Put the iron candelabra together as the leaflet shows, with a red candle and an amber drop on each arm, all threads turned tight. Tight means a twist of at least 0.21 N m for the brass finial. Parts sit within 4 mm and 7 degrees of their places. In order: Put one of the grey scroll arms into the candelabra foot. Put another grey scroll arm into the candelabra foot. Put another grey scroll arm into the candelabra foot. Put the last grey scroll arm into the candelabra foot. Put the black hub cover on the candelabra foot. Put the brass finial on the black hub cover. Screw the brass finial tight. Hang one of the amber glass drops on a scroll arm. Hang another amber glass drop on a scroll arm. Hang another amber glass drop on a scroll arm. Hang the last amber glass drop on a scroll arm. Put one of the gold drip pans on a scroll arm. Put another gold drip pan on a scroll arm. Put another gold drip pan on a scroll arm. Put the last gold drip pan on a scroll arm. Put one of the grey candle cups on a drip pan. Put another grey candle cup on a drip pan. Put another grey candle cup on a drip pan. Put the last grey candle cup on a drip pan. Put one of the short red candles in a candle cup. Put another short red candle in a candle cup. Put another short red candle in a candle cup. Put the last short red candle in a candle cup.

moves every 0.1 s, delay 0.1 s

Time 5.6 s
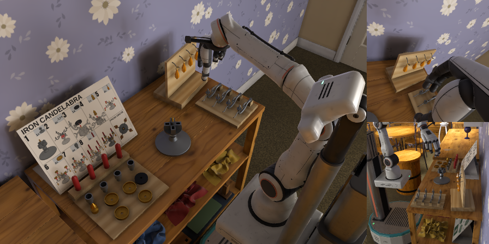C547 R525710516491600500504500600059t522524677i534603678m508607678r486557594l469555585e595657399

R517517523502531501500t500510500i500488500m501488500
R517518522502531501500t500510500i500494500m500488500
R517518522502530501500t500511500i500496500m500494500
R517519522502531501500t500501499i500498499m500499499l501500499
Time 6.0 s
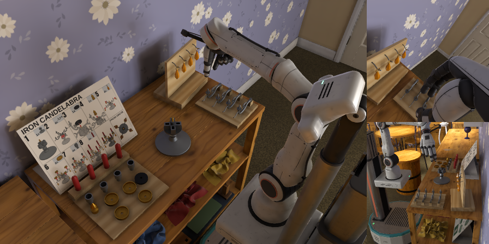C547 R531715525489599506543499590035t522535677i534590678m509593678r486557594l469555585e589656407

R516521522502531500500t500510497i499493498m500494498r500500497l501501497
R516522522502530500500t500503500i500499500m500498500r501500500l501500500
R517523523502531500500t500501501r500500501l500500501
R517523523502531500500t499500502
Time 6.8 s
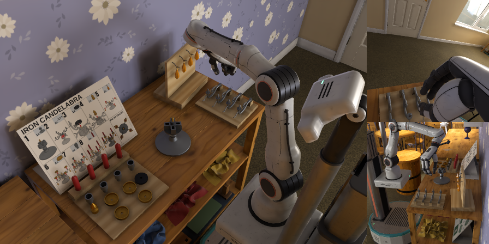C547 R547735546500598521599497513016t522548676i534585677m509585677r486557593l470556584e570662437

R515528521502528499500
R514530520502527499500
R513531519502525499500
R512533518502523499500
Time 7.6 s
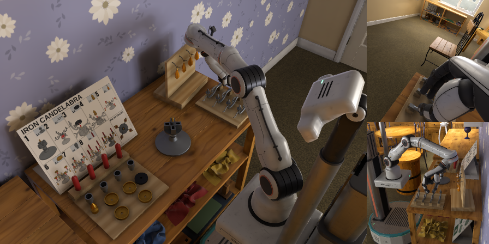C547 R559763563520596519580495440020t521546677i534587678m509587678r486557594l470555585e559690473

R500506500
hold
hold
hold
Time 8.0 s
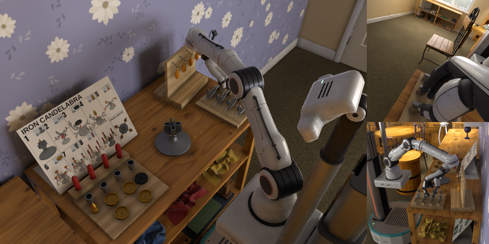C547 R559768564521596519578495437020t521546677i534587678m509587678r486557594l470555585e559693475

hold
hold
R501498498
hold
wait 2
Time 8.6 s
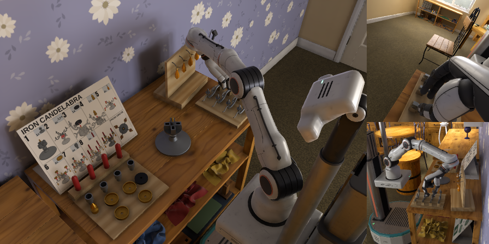C547 R560767563521596519578495437020t521546677i534587678m509587678r486557594l470555585e559692475

R499506499
R499514498500500499500
R499518498
R500518499
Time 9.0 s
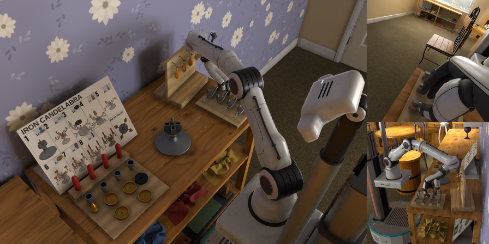C547 R559771563522596519578495437020t521546677i534587678m509587678r486557594l470555585e558693475

R500515499
R500511499
R500505499500500500500
hold
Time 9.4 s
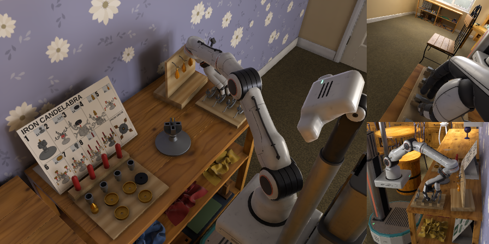C547 R559778563522596519578494437020t521546677i534587678m509587678r486557594l470555585e558695476

hold
Rt500503500i500498500m500497500
Rt500505500i500496500m500494500
Rt500505500i500495500
Rt500505500i500495500m500494500
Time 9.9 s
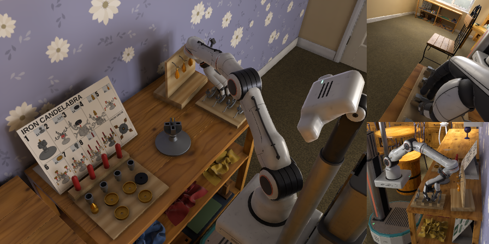C547 R559778563522596519578494437015t522549677i534585678m509584678r486557594l470555585e557695477

Rt500504500i500495500m500494500
Rt500499500i500495500m500499500
Rt500504498i500498499m499497498r500500499
Rt501514495i499495497m499493496r500501496l500500497
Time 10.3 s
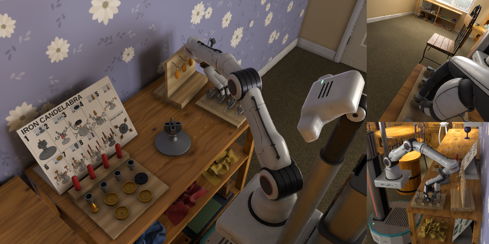C547 R559778563522596519578494437007t522551677i534580678m509580679r486557594l470555585e557695477

Rt502522492i498492496m499489494r500500496l501500496
Rt502524492i497490497m499488495r500500496
Ri498490497m499488495r500500496l501501496
Rt502522492r500500496
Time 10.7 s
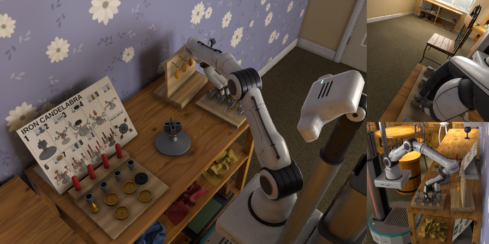C547 R559778563522596518578494437004t521554676i533580678m509579678r486557590l470556581e557695477

Rr500501496l500501497
Rr500501496l500501497
hold
R501498499r499501496l500501497
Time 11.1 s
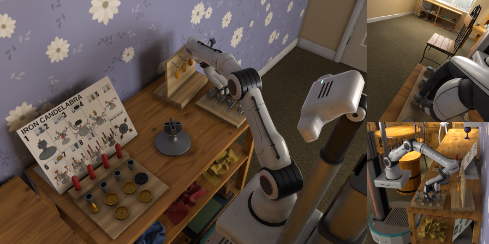C547 R559778563522596519578494437004t521554676i534580678m509579678r486558585l470557577e557695477

R500491499
R500482499r499501497l500501497
R500475499
R500471498500499500500r500502499l500501499
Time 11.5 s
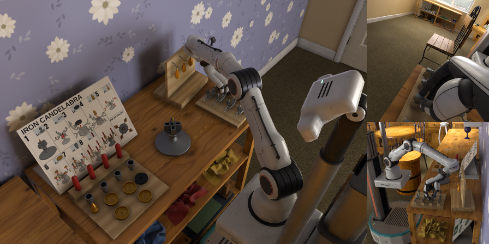C547 R559775563522596518578494437004t521554676i534580678m509579678r486559581l469558574e558694476

R498465496501495501500
R496460493501491502500
R494460489501486503500
R492465487502482503500
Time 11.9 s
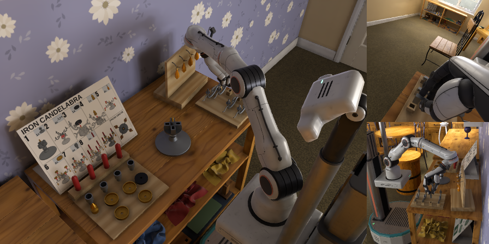C547 R558760562519596521582496443004t521554676i534580678m509579679r486560580l469559573e559687470

R490469486502479504500
R488472485501477504500
R488475484500474504500
R487476483500472505500
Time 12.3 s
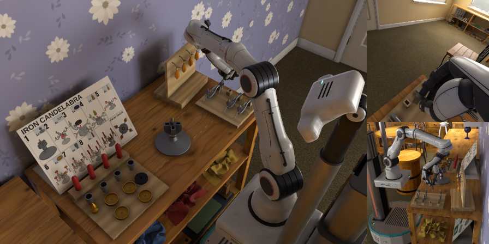C547 R553747557505596527596503472004t521554676i534580678m509579679r486560580l469559573e564672454

R487477483500471505500
R486479483499470504500
R485481482499470503500
R485483483499470503500
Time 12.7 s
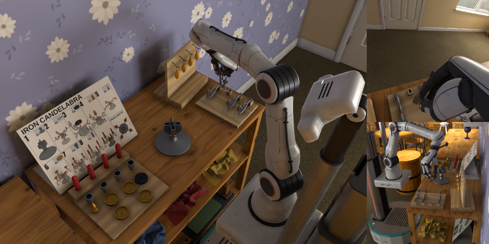C547 R545738550487596524598509516004t521554676i534579678m509579679r486560580l469559573e573661435

R484484483498469503500i497489496m500488494r500501499
R484485484498469503500
R484487485498470502500
R484488485498470501500
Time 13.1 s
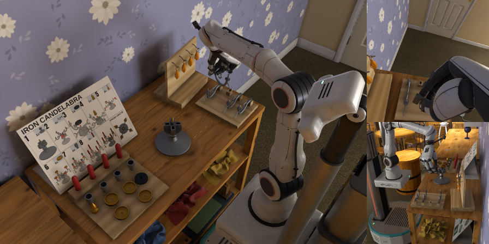C547 R537731542474596512580514559004t521554676i533579678m510579678r486561580l469559572e581657421

R484490485499470501500
R484491485499470501500
R483491485499471501500
R483493486499472500500
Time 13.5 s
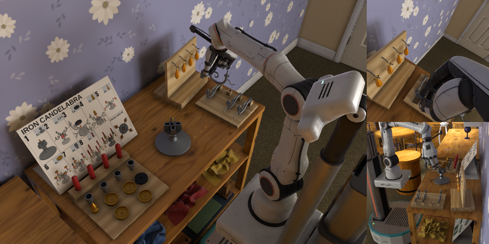C547 R529727535471596497545516588004t521554676i533579678m510579678r486561579l469559572e585656414

R484494487500473500500
R484495487500473501500
R484496486500474501500
R484497486501474500500
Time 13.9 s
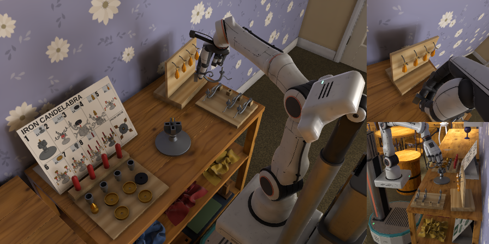C547 R522725528476596485504517599004t521554676i533579678m510579678r486561579l469559572e586656412

R483497486501474500500
R483498486501474501500
R483500485501473501500
R483501485501473502500
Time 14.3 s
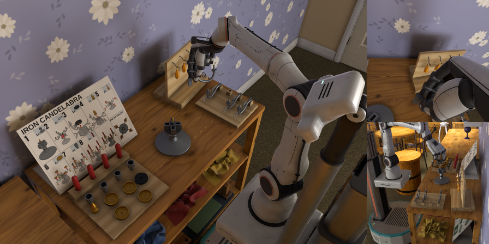C547 R514724521484596479466515593004t521554676i533579678m510579678r486561579l469559572e586656413

R482502485501472502500
R482503484501472502500
R482505483501472503500
R482506483502472504500t502521492i498490496m498487493
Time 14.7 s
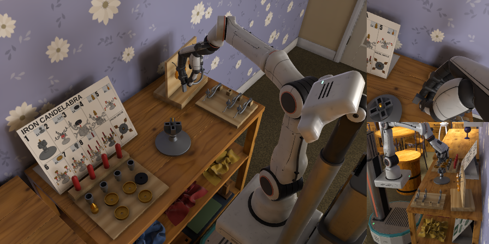C547 R508725515492597477434512574004t521554676i533579678m510579678r486561579l469559572e584657417

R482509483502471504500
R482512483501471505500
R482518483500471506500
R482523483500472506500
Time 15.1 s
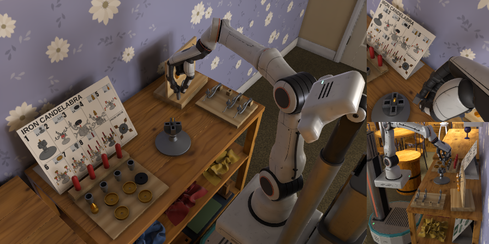C547 R499730507498598478406505534004t521554676i533579678m509579678r486561579l469559572e581658423

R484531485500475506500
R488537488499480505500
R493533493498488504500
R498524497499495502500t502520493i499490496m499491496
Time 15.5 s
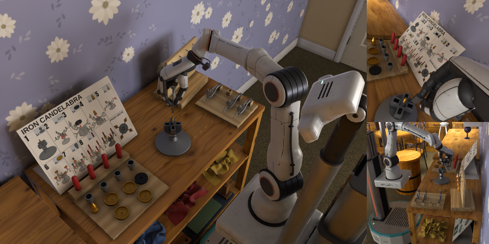C547 R492743501498598479400498497001t522555676i533579677m509576677r486561579l469559572e575660432

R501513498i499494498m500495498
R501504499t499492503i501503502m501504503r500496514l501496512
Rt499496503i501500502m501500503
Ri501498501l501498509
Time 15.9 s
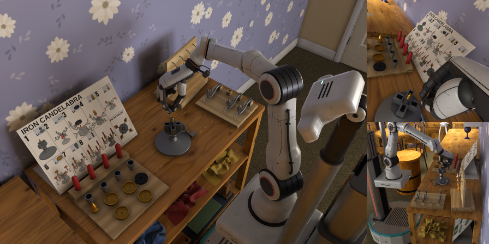C547 R492750500498598478400496492000t522561674i533576677m509573676r486559583l469558576e574661435

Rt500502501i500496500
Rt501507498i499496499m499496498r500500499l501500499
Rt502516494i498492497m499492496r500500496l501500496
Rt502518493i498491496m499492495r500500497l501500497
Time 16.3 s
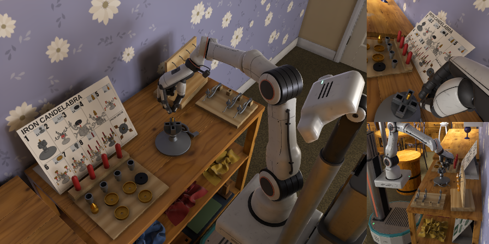C547 R492750500498598478400496493000t521558677i534574678m509574678r486557593l470556584e574661435

Rt501508496i499498498m500498497l500500499
Rt500494500i501508500m500509500r500500502l500500502
Rt499485501i501511501m500513501r500500503l500500503
Rt500485502i501511501m500512502
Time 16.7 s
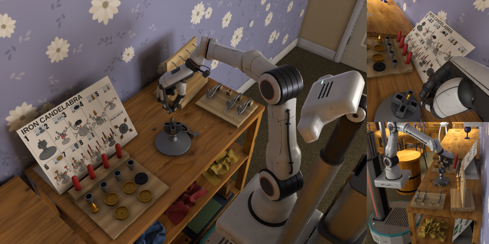C547 R492750500498598478400496493000t522561675i533575677m509575676r486557591l470555582e574661435

Ri500507501m500507501r500500502
hold
Rt500499500
hold
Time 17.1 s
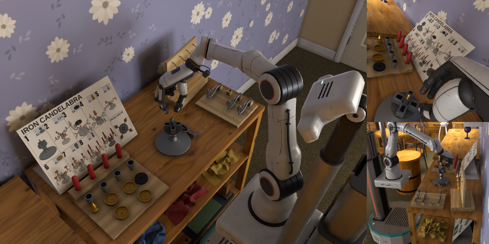C547 R492750500498598478400496493020t522546677i534587678m509587678r486557594l470555584e574661435

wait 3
Ri500501500
Rt499492502i499511502m500494495
Rt499473504i498531504m498479476
Rt500456502i495544502m499473450
Rt501455497i492543496m501484448
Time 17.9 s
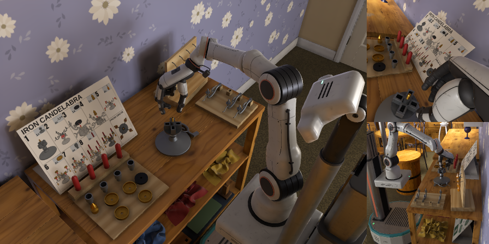C547 R492750500498598478400496493033t521535679i533602681m507577668r486557594l470555584e574661435

Rt501466495i493529494m501497463
Ri493514495m501500482
Rm501499492
Rm500501494
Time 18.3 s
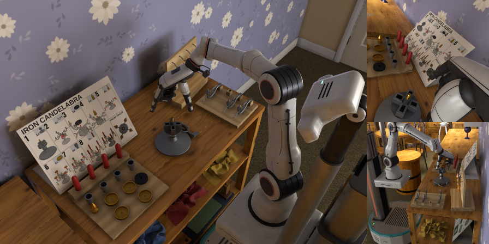C547 R492750500498598478400496493097t522485675i523647677m509560610r486557594l470555584e574661435

Ri499501500m500502496
hold
hold
R501490499501501499500t500508501i500489502
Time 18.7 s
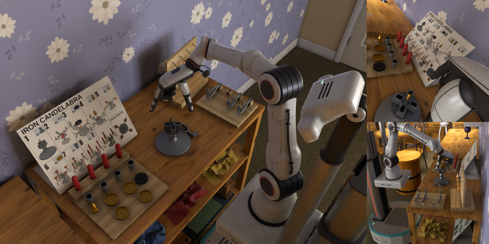C547 R492750500498598478400496493100t522484675i521649676m509562606r486557594l470555584e574661435

R501480500501504498500t500514501i500488502
R502473500502510496500t500515501i500490501
R504473500503516493500t500512500i500491500
R504475500504519492500t500513500i500489500
